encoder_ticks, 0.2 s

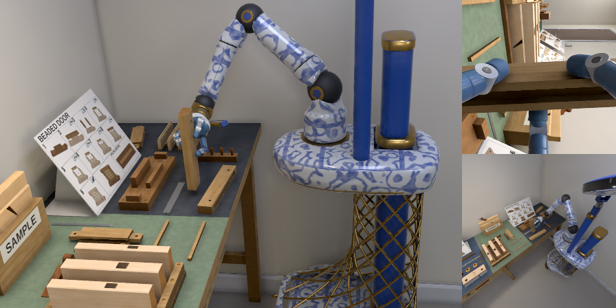R joints 24 46 31 116 73 66 -122, 450 259 178, -7 99 -12, 51 14 85, 47, tips 0 -38 147, 35 15 147, -16 8 142. Torso joints 562. Base. Camera -62 1806 908, 22 -88 -43, -98 -21 -8
2322,2569,2398,3372,2880,2800,657,47,0,-38,147,35,15,147,-16,8,142,562,0,0,2048

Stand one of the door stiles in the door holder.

2290,2427,2375,3365,2809,2764,831,32,0,-36,146,32,18,146,-4,2,136,562,0,0,2048
